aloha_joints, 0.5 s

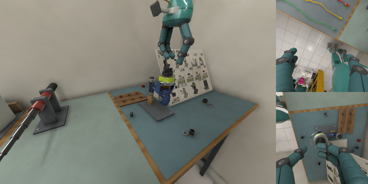R joints 69 106 -53 126 105 -85 60, 329 -379 244, 6 -1 -100, 94 -34 6, 26, tips 0 -48 145, 12 -5 136, -12 -5 136. L joints 58 98 -17 124 -62 108 -33, 290 343 339, 1 0 -100, 10 -100 0, 126, tips 0 75 145, 12 -74 147, -12 -74 147. Torso joints 486. Base. Head -46 26. Camera 172 -66 273, 63 -65 -43, -72 -70 0
[1.017, 1.716, -0.300, 2.171, -1.073, 1.887, -0.575, 1.00, 0.000, 0.075, 0.145, 0.012, -0.074, 0.147, -0.012, -0.074, 0.147, 1.210, 1.855, -0.932, 2.201, 1.840, -1.476, 1.047, 0.21, 0.000, -0.048, 0.145, 0.012, -0.005, 0.136, -0.012, -0.005, 0.136, 0.486, 0.000, 0.000, 0.000, -0.800, 0.449]

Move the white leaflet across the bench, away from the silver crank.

[1.018, 1.716, -0.300, 2.172, -1.073, 1.887, -0.573, 1.00, 0.000, 0.075, 0.145, 0.012, -0.074, 0.147, -0.012, -0.074, 0.147, 1.206, 1.928, -0.918, 2.151, 1.923, -1.472, 0.737, 0.21, 0.000, -0.049, 0.145, 0.012, -0.006, 0.137, -0.012, -0.006, 0.136, 0.486, 0.000, 0.000, 0.000, -0.800, 0.449]
